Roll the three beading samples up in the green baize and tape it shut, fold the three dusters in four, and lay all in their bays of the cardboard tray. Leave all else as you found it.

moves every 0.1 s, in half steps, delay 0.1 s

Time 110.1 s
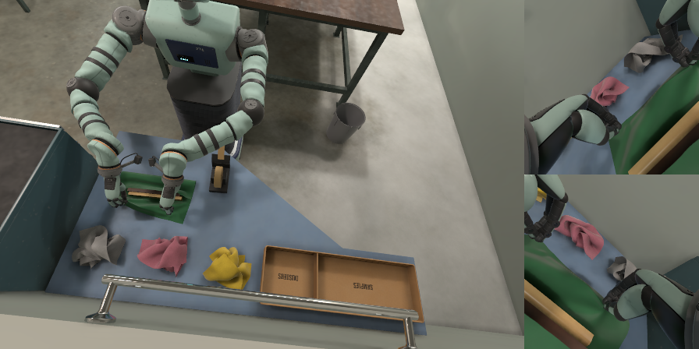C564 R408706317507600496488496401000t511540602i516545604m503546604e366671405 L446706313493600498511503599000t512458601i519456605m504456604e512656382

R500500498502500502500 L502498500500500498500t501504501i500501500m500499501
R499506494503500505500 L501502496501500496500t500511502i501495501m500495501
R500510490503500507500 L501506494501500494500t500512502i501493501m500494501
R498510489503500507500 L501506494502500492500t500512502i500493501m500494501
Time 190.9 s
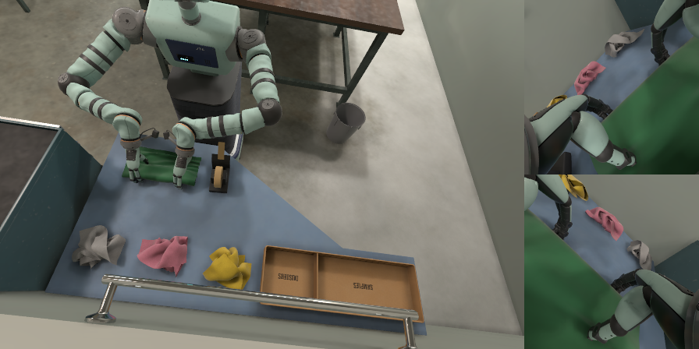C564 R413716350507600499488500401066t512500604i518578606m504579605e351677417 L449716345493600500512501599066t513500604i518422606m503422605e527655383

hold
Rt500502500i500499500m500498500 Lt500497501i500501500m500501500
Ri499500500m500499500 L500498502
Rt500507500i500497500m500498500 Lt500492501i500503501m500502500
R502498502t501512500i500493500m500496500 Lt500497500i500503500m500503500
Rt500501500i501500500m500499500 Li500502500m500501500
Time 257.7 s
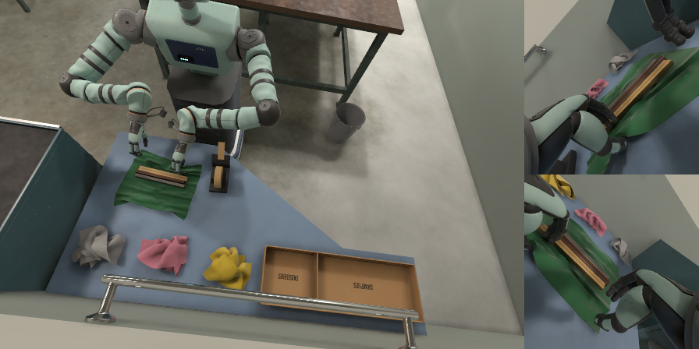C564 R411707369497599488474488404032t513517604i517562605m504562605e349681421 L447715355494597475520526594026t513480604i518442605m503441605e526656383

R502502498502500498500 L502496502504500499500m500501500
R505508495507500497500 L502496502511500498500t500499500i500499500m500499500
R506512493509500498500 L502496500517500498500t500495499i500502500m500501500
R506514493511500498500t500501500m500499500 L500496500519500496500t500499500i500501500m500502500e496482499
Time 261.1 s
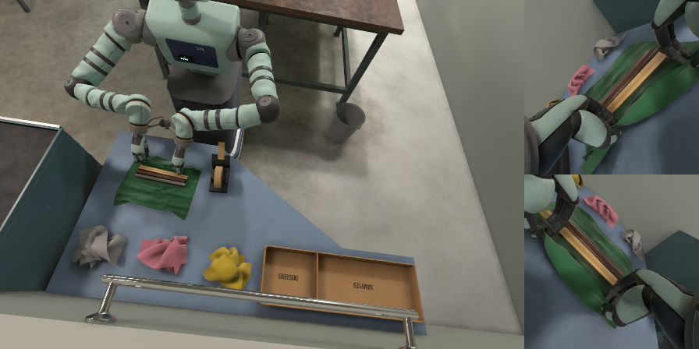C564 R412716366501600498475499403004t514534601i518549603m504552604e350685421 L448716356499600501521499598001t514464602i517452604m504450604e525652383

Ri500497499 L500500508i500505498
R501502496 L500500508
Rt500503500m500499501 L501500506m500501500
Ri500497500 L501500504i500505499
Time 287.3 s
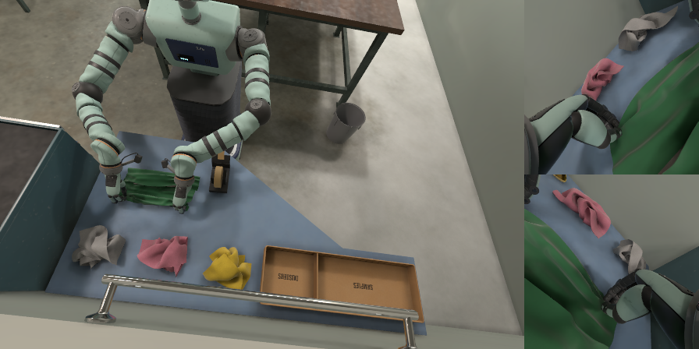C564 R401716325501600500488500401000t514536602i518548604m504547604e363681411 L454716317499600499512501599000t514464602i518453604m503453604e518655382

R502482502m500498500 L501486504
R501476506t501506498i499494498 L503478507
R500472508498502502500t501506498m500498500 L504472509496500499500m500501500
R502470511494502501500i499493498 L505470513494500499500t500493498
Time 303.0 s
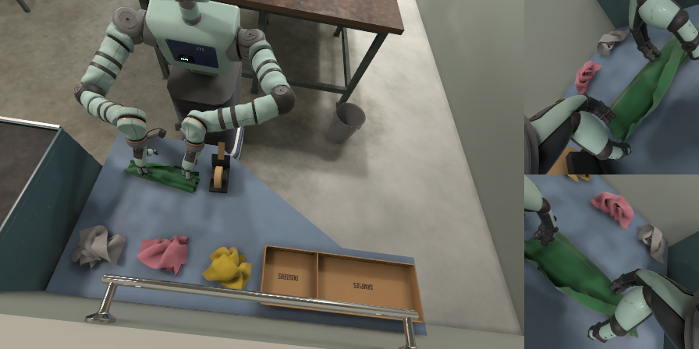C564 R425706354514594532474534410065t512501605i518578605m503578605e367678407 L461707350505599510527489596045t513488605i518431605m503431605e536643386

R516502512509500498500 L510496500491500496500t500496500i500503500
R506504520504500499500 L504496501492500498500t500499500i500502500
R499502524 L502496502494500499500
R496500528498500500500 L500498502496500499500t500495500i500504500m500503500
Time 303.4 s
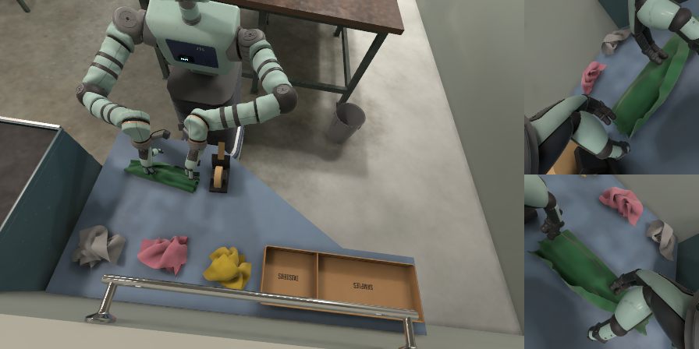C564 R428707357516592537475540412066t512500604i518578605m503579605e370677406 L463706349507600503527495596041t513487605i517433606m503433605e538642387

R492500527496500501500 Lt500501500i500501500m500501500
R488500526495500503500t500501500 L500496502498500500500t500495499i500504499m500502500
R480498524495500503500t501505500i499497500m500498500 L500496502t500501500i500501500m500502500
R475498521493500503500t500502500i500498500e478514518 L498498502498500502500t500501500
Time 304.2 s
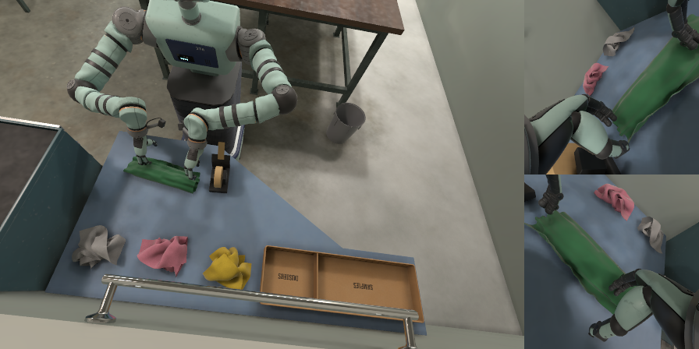C564 R419709367512595528474530408060t513504604i518576605m503576605e359680413 L463706349507600500527498596036t513485604i517436606m503436605e537643386

R472504516491500504500t500501500i499500500m500499500
R472506516490500506500t500504500i500497500m500497500 L498500502498500500500
R474506517490498506500t500499500i500499500 L495500503
R476504515493498505500t500502500m500499500 L495500503
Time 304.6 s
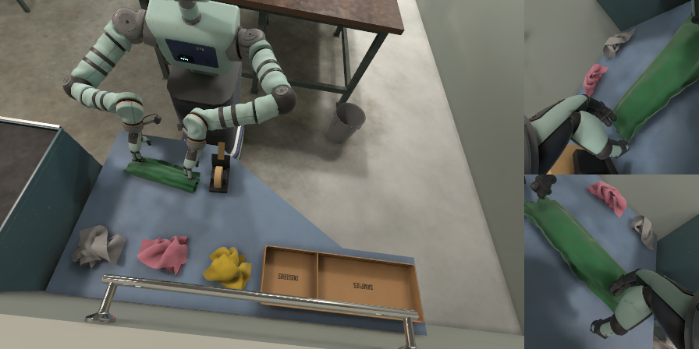C564 R412711370508598521473522406053t513508605i518573605m503574605e352682418 L462707349507600499527499596036t513485604i517436606m503436605e537643386

R478504516493500505500t500507500i500496500m500498500e487516522 L496500501
R482504515493500505500t500502500i500497500m500496500
R487504511495500503500t500503500m500498500 L498498502
R492502508495500503500t500498500i500499500m500498500 L498500502
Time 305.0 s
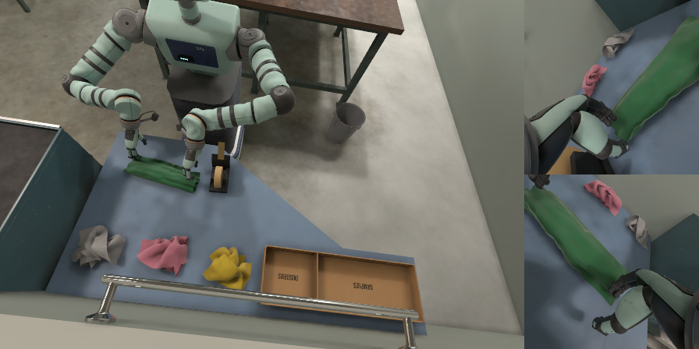C564 R407712373505599515473516405046t513512605i518569605m503571605e348684423 L461707349507600499527499596036t513485604i517436606m503436605e536644386

Rm500498500
R500498502500500500500
hold
hold
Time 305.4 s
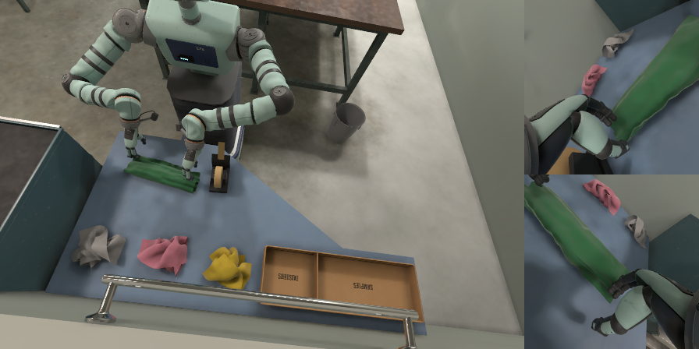C564 R406713373504599514473514405046t513510605i518569605m504569605e347685425 L461708349507600499527499596036t513485604i517436606m503436605e535644386

R500488500498500502500t500501500 L500496500500498502500
R499478496494498501500t500503500i500497500m500497500 L499496496500496502500i500501500
R496474489491496502500i500498500m500499500 L497496493500496502500t500495500i500504500m500501500
R494476480491496504500t500507499i500495499m500497499 L495496493500496502500t500499500i500502500m500502500
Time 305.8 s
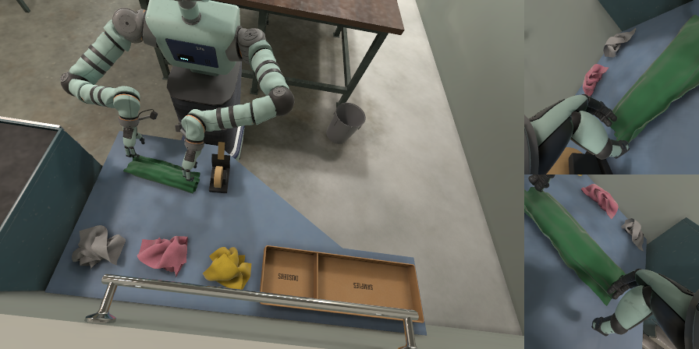C564 R406710372504599511474511404043t513512605i518567605m504567605e347684424 L460708348506600499525500597035t513485604i517437606m503436605e535644386

R490480469489498502500t500503500i500497500m500497500 L496498491t500496500i500503500m500501500
R488486462489498502500t500503500i500497500m500498500 L496498489t500501500i500499500m500501500
R488492462491498502500m500499500 L498500491
R489498465493498503500t500502500m500499500 L498500491
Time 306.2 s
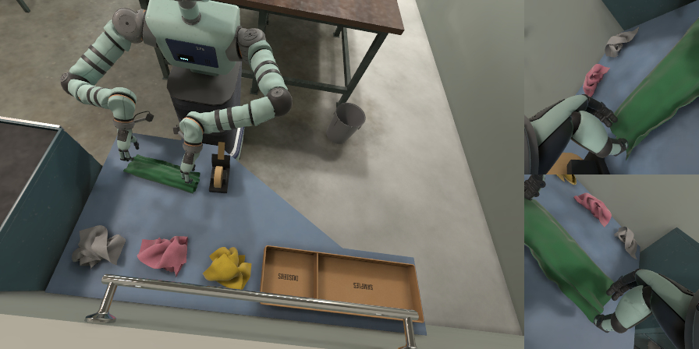C564 R404707364501600504476504403036t513516604i517563605m504565605e348684424 L459708345506600499524500597031t513482604i517439606m503438605e534645385

R492504470496500501500t500506499i500496499m500497499 L497500493
R495508478496500501500t499500500i500499500m499500500 L499504496
R498512489t500504500i500497500m500499500 L500508498
R500512498t500498501i500501501m500499501 L500512500
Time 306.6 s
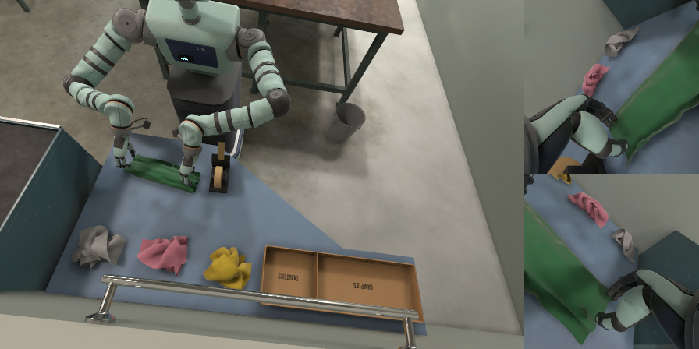C564 R402709358500600501476501403031t513519604i517561605m503563605e349685423 L459709343506600499524500597033t513483604i517438606m503438605e533646385

R500510502t500498500 L500512502
R502508502i500501500m500499500 L502508502
R502502502 L502502502
hold
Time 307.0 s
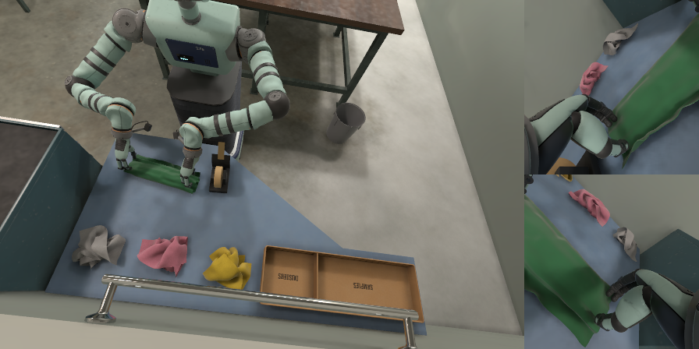C564 R402712357500600501476501403032t512517604i517562605m503562605e349687424 L459712343506600499524500597033t513483604i517438606m503438605e533648385

hold
R502498502 L502498502
R502500502 L502500502
R502502502 L502502502
R502506502 L502504502
R502508502 L502506502
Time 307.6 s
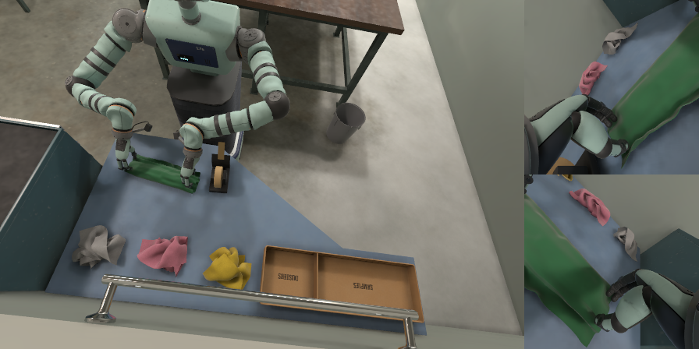C564 R402713357500600501476501403032t512517604i517562605m503562605e349687424 L459713343505600499524500597033t513483604i517438606m503438605e533648385

R502508502 L502506502
R502506502 L502504502
R502504502 L502502502
hold
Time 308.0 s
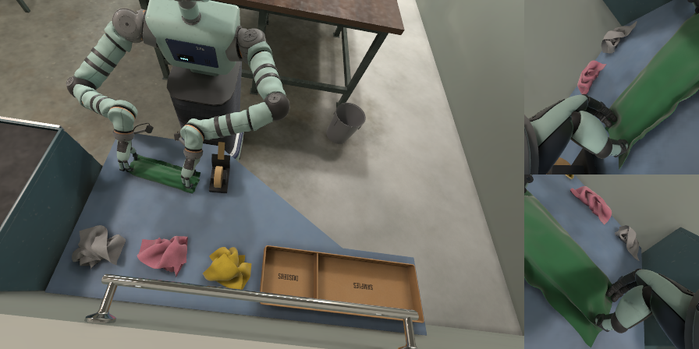C564 R402715357500600501476501403032t512517604i517561605m503562605e350688425 L459715343505600499524500597033t513483604i517438606m503438605e533649385

R502500500
Li500501500
hold
L500498500
Ri501501500
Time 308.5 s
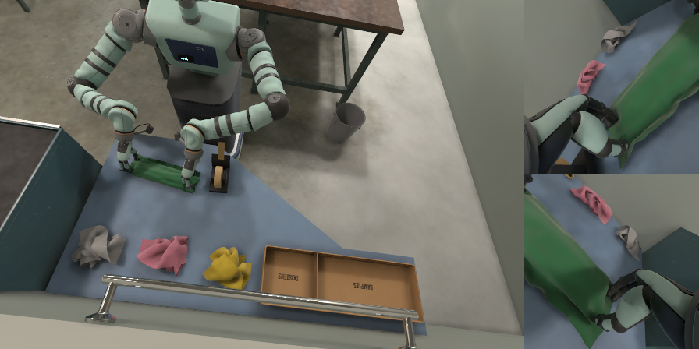C564 R402715357500600500476500403032t512517604i517561605m503562605e350689425 L459715343505600499524500597032t513483604i517439606m503438605e533650385

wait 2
L502498502i501500499
Ri500501501 L502500502
hold
Li500499500
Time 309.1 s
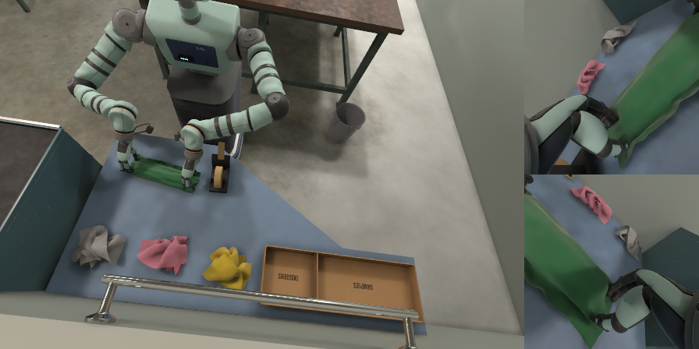C564 R402715357500600500476500403032t512517604i518561605m503562605e350689425 L459715343505600499524500597032t513483604i518439605m503438605e533650385

L500500502
hold
Rt500502500i500498500m500499500 Li500498501
R500500500t501507499i500494499m500498500 L500500498t500495499i500502500m500501500
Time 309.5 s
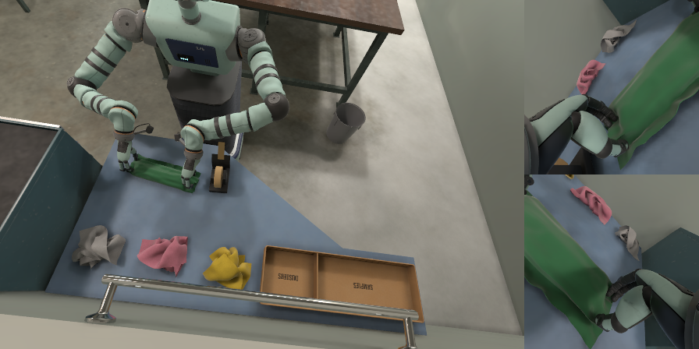C564 R402715357500600500476500403032t512517604i518561606m503562605e350689425 L459716344505600498524500597032t513483604i518438605m503438605e532650385

R500500498t501511498i500492498m500496499 L501500496t501490498i499505499m500503499
R500500498t501512498i500491498m500496499 L499500496t501488498i499507499m500504499
R500500498m500496499 Lt501490498m500504499
R500498498t500506499i499495499m500497500 L500500498i500504500m500503500
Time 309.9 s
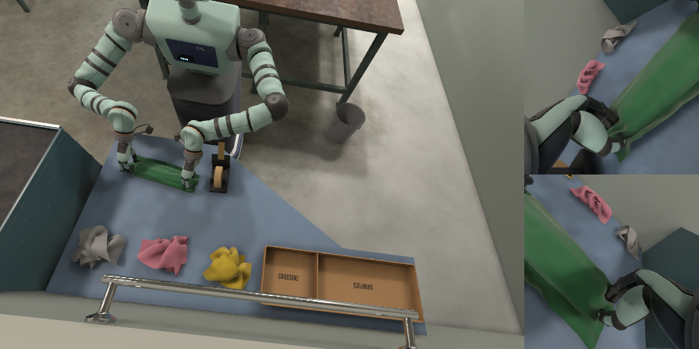C564 R402715357500600500476500403017t513526603i518554604m503558604e350689425 L459716342505600498524500597021t513475603i517442604m503441604e532650384

R500498498t500504499i499496499m500497500 L500500498t500495499i500504500m500503500
R498500498t500504499i500496499m500497500 L500498498m500503500
R499500496i500496500 L500500498t500497500i500503500m500503500
R499498496t500503500m500498500 L499500496t500497500i500503500m500503500
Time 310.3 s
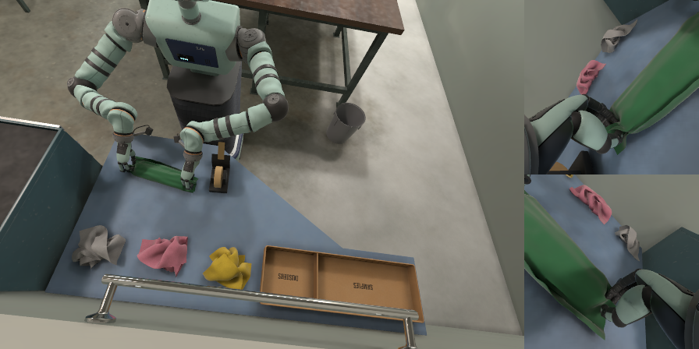C564 R402716356500600501476501403007t514532602i517550603m504554604e350689424 L459716342505600498524500597010t514469602i517447604m503445604e532650384

Ri500497500 Lt500497500i500503500
R500500500t500503499i500497499m500498500 L500502500t500496499i500503499m500503500
Rt500504499i500497499m500498500 Lt500496499i500503499m500503500
R500500500m500498500 L502500500t500496499
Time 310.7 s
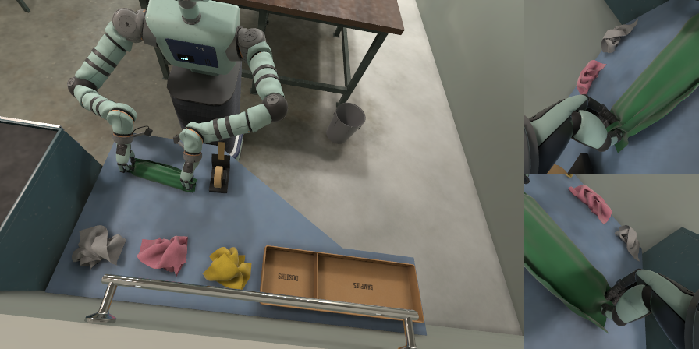C564 R402716355500600501476501403003t514533602i517547603m504551604e351689424 L458716341505600498524500597005t514467602i517450604m503448604e531651384

Rt500504499i500497500 Li500503500
Rt500505499m500499500 Lt500496499m500502500
Ri500496499m500499500 Lt500495499
Rt500506498m500498500 L502502502i500504499
Ri500495499 Lt500494498m500502499
Li500505499m500503499
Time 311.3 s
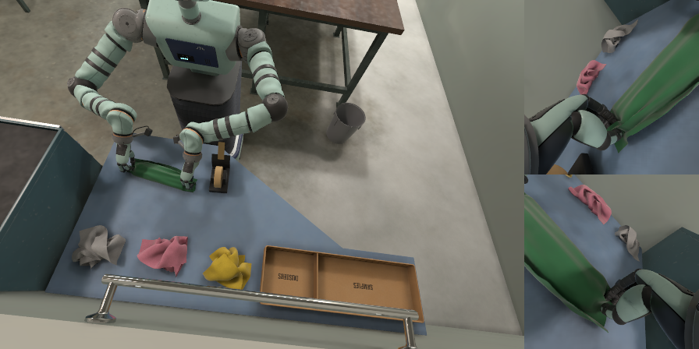C564 R401716355500600501476501403001t514534603i518546604m504548604e351689424 L458716341505600498524500597003t513466603i518451604m503450604e531651384

Rt500506498m500499500
Rt500507498i499495498m500499500
hold
Rm500499500 Lt501493498
hold
Ri500494498
Li499505498m500503499
L502502500502500500500
R500498502502500498500t500508498m500499500 L502498500
R502494500504502499500 L502492500504500499500
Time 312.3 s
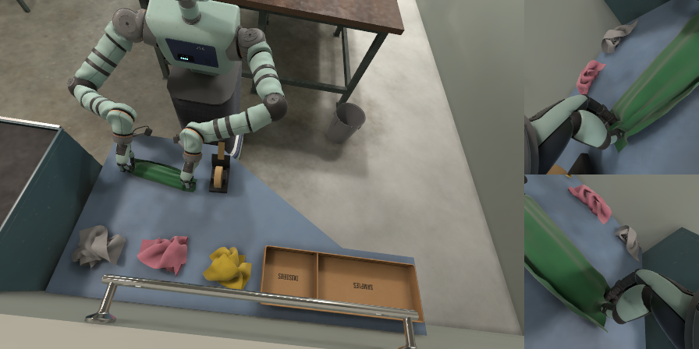C564 R401716355500600500476501403000t513534603i518546604m504546604e351688424 L458716341505600499524500597002t513466603i517451604m503452604e531651384

R502488498506502499500 L500486498509500498500
R500482498511500498500t500508497i499493498m500498500 L501482496513500497500
R498478498515500497500 L501480496517500496500
R499476496519500496500t501508497i499492497m500498499 L497478493520500494500
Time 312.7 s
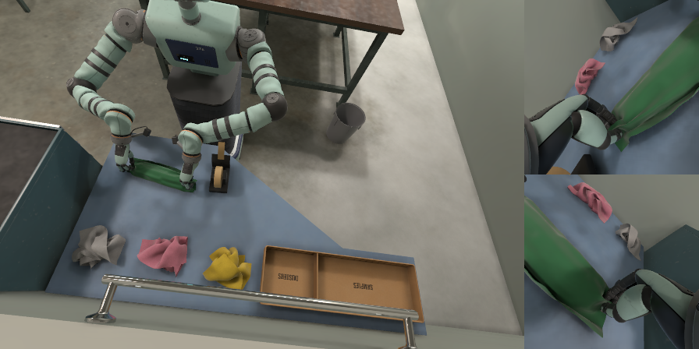C564 R402714354502600506476506403000t513535603i518546605m504546604e351687422 L459714340506600505524493597002t513466603i517451604m503452604e531649384

R500480492522500495500t501509497i499492497m500498499 L496480491522500495500
R499482487522500495500 L496482491522500495500
R499482487522500495500 L496482489522500495500
R498482489522500495500 L496484489522500495500
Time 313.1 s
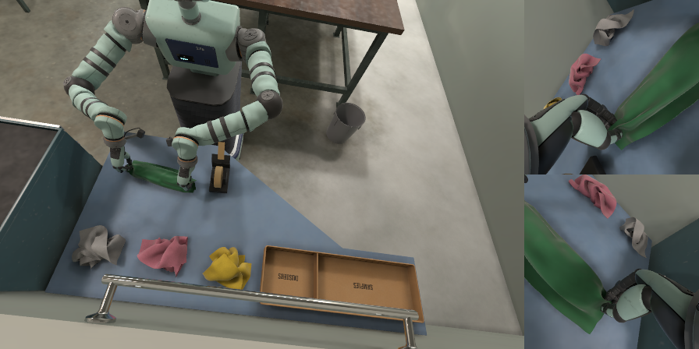C564 R401710352505597522476523406000t513535604i517546605m503545604e354681417 L458710338511597521523477594002t513466603i517451604m503452604e525646383

R498484489522500495500i500491497 L496486489522500495500
R499486487522500495500 L496486489522500495500
R498490489517500496500 L498488491517500496500
R499492496511500496500 L499492494511500498500
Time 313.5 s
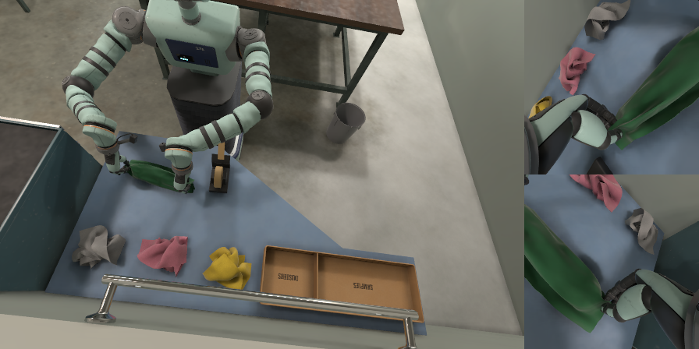C564 R401707350510592539478540411000t513535604i518545605m503544604e358676412 L457707336515591538522459589002t513466603i517451604m503452604e517646382

R500494500 L498494498504500499500
R500496502502500500500
R502496502
L502498502500500500500
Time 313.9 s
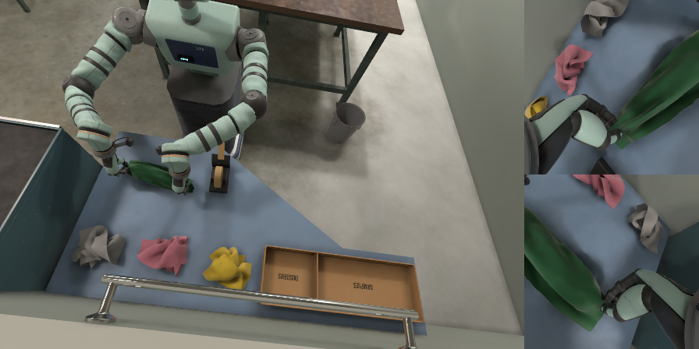C564 R401706349511589544479546414000t513535604i518545605m503544604e359674410 L456706335516589543521454586002t513466603i517451604m503452604e514647382

hold
L501496504
R501492506504500499500 L502492509506498499500
R504486511511498496500 L506488512513496499500
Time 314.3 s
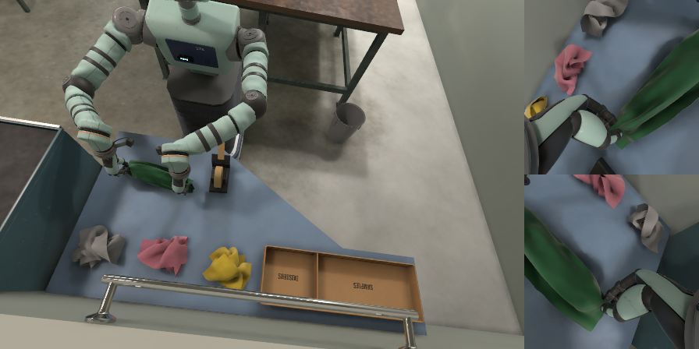C564 R401706349511589544479546414000t513535604i518545605m503544604e359674410 L456706335516589543521454586002t513466603i517451604m503452604e514647382

R504484517519498496500 L507486522519496498500
R506486526524496495500 L508486530523496497500
R506488536524494495500 L509488541523494497500
R507492543524494495500 L511492552524494495500
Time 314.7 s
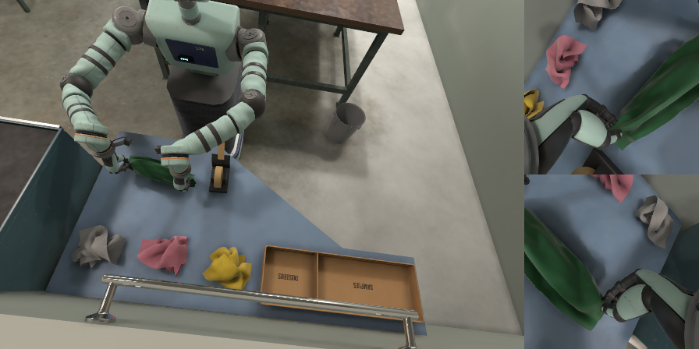C564 R402704353513582556482557420000t513535604i518545605m503544604e360670409 L458704340516582555518442580002t513466603i517451604m503453604e512646382

R506494546523494497500 L510494557524494495500
R506496548523494497500 L509496559524494495500
R507498551521494497500e493500503 L510500564521494497500
R509500553519496496500 L510502566519494498500
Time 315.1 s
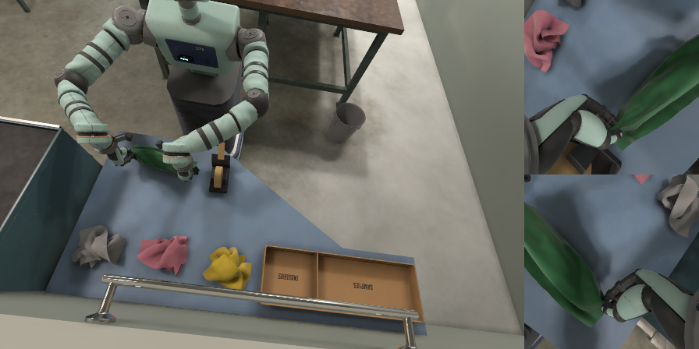C564 R403703363512570570487571431000t513535604i518545605m503544604e357666409 L460703352516570570512429569001t513466603i517451604m503453604e516645382

R509504553517496496500 L510504564519496498500
R506506546517494498500 L510504557519496496500
R504508530515496499500 L506508538515496497500
R502512509513498499500 L503512513513496499500
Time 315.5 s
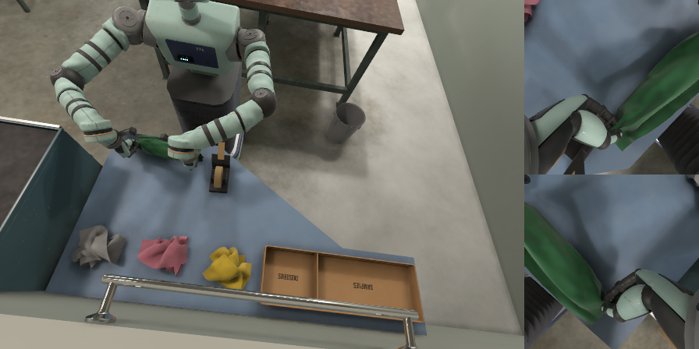C564 R405704374511560579492580440000t513535604i518545605m503544604e354666411 L462704366514560579508420559001t513466603i517451604m503453604e521644383

R500516492509498498500 L501518494
R498518483 L500520484504500499500
R499516479502500500500 L499516477
R497512477 L497512477
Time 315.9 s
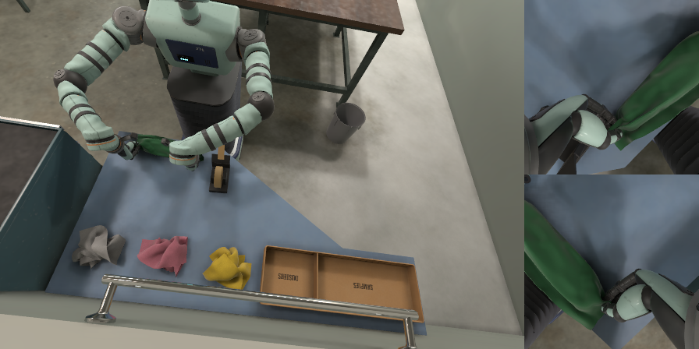C564 R404708373510555583493584446000t513535604i518545605m503544604e357668410 L462708365513554583506416554001t513466603i517452604m503453604e519648382

R497508475 L497508475
R497504475496500501500 L497506475
R497502475e529514490 L497504475496500501500
R499502475494500501500 L499502475494500501500
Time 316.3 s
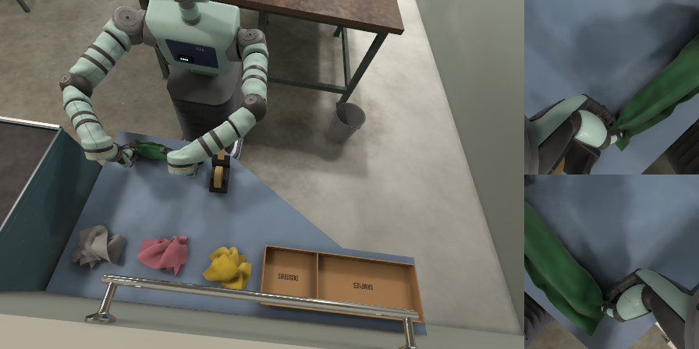C564 R403711367510555583493584446000t513535604i518545605m503544604e361669407 L461711359514554583506416553001t513466603i517452604m503453604e513651382

R498500481 L500500482
R499498487 L499498487496500501500
hold
R502496500
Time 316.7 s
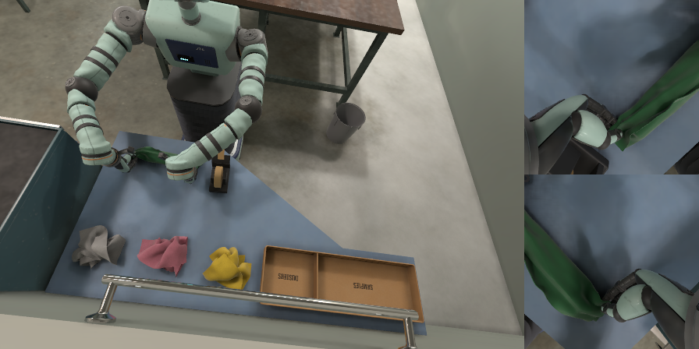C564 R403712362510556582493583444000t513535604i518545605m503544604e365671406 L460712354513556582507417556001t513466603i517452604m503453604e510652382

R500496502498500500500
hold
R502496502498500502500
R502498500494500501500 L500498498494500501500
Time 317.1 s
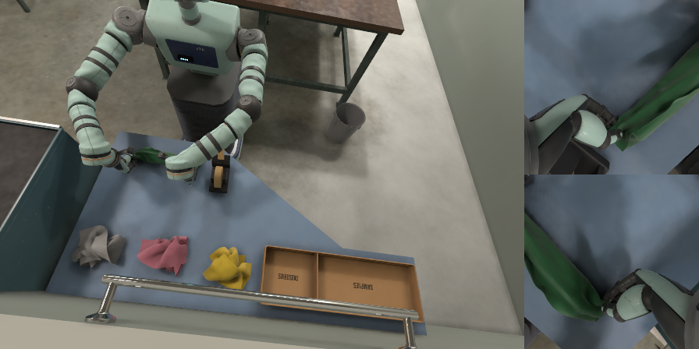C564 R403712362510557581493582443000t513535604i518545605m503544604e365671406 L460712354513557581507418556001t513466603i517452604m503453604e510652382

R500498498487500501500 L501498494487500501500
R499498494481500502500 L500498492481500502500
R498498491477500503500 L500498490477500503500
R498498491475500503500 L500500492474500505500
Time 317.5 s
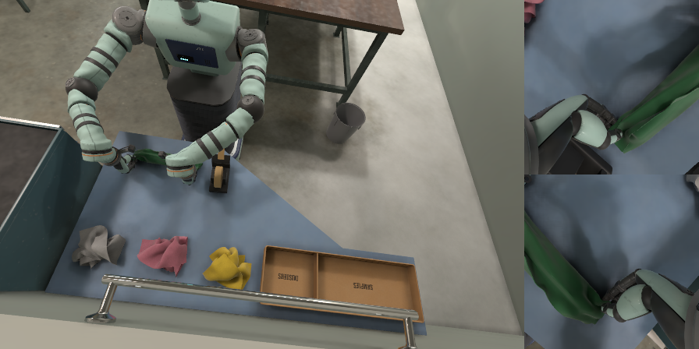C564 R403712360510564576492576436000t513535604i518545605m503544604e364672407 L460712352513564576508423563001t513466603i517451604m503453604e512651382

R500500492475500503500 L500502492474500505500
R500502492475500503500 L500502492475500503500
R500502492472500504500 L501500494473500502500e518488502
R499500494472500504500 L501500496472500504500
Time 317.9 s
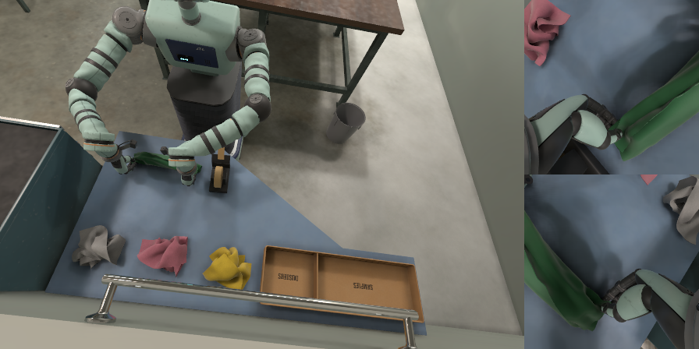C564 R402713357508578562490562422000t513535604i518545605m503544604e361676410 L459713349511578562510437577001t513466603i517451604m503453604e518649382

R501498496475500503500e497530516 L501500496474500505500
R501500496475500503500 L501500496475500503500
R501500496475500503500 L501500496475498503500
R500498498479500501500 L500498498479498503500
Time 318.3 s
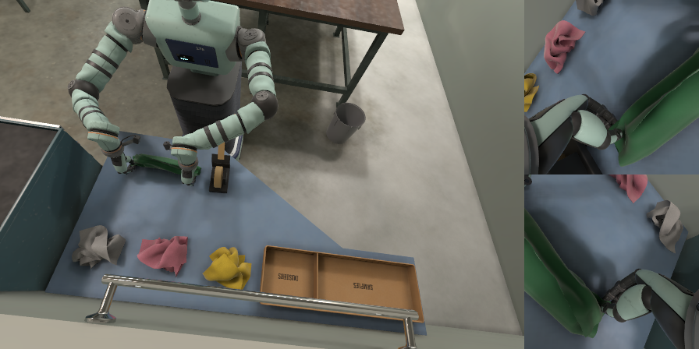C564 R402714355505589545489545411000t513535604i518545605m503544604e358682414 L459714347509589545511454588001t513466603i517451604m503452604e523647383

R500498500485500501500 L500496502485500503500
hold
R502498502498500502500
hold
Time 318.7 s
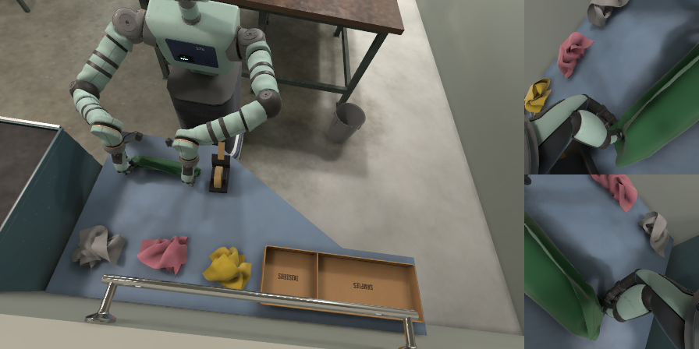C564 R402715354505594534488534407000t513535604i518545605m503544604e357685417 L459715346507594534511465593001t513466603i517451604m503452604e525646383

hold
hold
R500496502
Rt501506498i499494498
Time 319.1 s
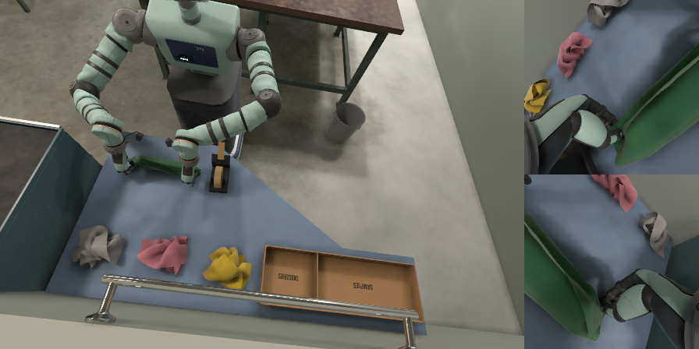C564 R402715354504594534488534407000t513535604i518545605m503544604e357685417 L459715346507594535511465593001t513466603i517451604m503452604e525646383

R500498502498500500500t500499500i499500499m500503501
R500498500496500501500t500495501i500503500m500504501
R500496500496500501500t500490501i500508500m500509501
R502494500496500499500t500494501i500505501m500503501
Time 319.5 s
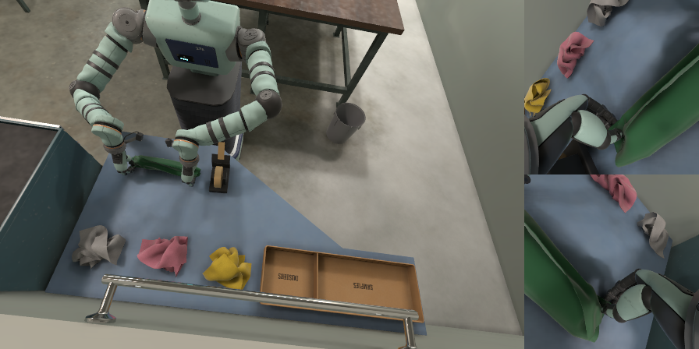C564 R402715354504595532488533406001t512533604i518546605m503547605e356685417 L459715346507594535511465593001t513466603i517451604m503452604e525646383

R500488498492498498500t500493500i500507500m500506500
R498480498488494499500t500498500i500502500m500502500
R499476496484492497500t500496500i500504500m500505500
R501476494485490495500t500499500i500501500m500501500
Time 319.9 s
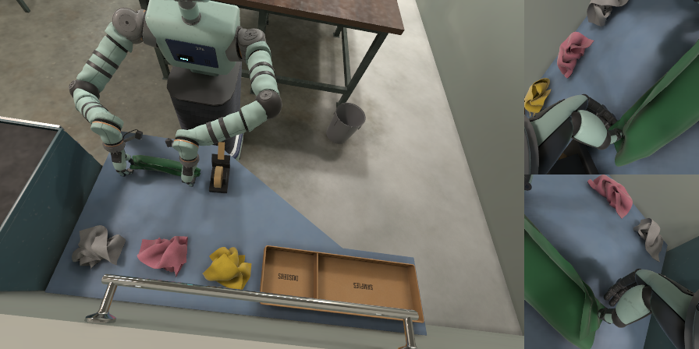C564 R402713353504596527490527404016t512525605i518554605m503553605e355686418 L459715346507594535511465593001t513466603i517451604m503452604e525646383

R507478489490484492500
R513484487493476486500t500503500i500497500m500497500
R520488486493474484500t501505499i500497499m500499500
R521492486493474486500t500503500i500497500m500498500
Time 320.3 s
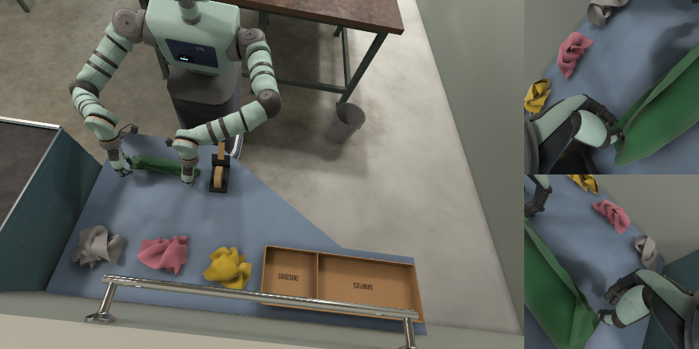C564 R403709350508598519505519402017t512525605i518554606m503554605e355687419 L459715346507594535511465593001t513466603i517451604m503452604e525646383

R523494489493476486500t500501500i500499500m500499500
R522496493495476487500t500504499i500497499m500498499
R522500493497478487500t500504500i500496500m500496500
R522502495499480487500i500496500m500496500
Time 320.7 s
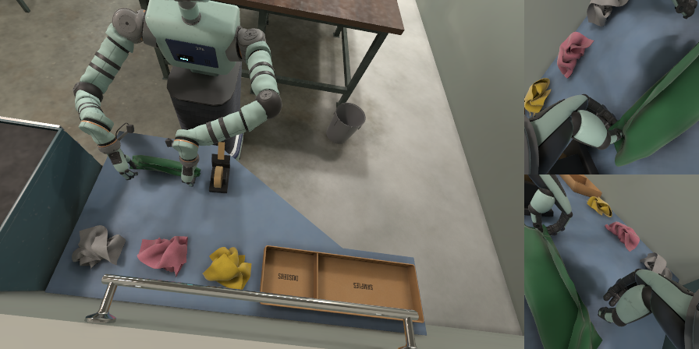C564 R408708347515597517525513404011t513528604i518551605m503552605e357689419 L459715346507594535511465593001t513466603i517451604m503452604e525646383

R519502498498484489500t500503501i500497501m500496501
R513500499497490493500t500504500i500495500m500495500
R506500499499494496500t500504500i500495500m500495500
Rm500498500
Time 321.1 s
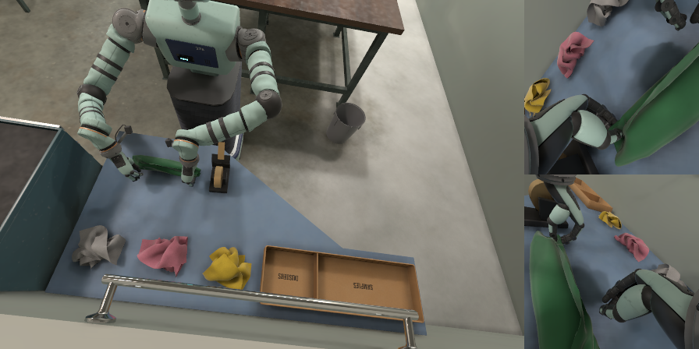C564 R412709345520596518538509408002t513532605i518547606m503547606e359691419 L459715346507594535511465593001t513466603i517451604m503452604e525646383

Rt500505498i499496498m500499499
Rt501510496i499493497m500497498
Rt501513495i499492496m500496498
R502496502t501503499i500497499m500499500
hold
Ri500498499
